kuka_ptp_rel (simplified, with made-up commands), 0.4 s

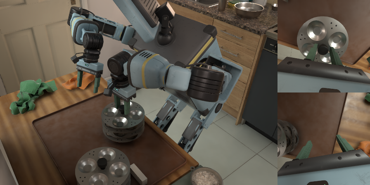R joints 151 43 -98 123 -85 79 59, 475 -142 125, 32 11 -94, 35 -94 1, 82. L joints 155 27 -103 108 -62 83 83, 446 82 128, 0 -1 -100, 11 -99 1, 41. Torso joints 307. Base. Camera 911 746 796, -52 -62 -59, -77 64 0

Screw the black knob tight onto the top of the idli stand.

L: PTP_REL {A1 1.32, A2 -0.21, A3 -1.45, A4 0.23, A5 0.49, A6 -1.11, A7 33.76}
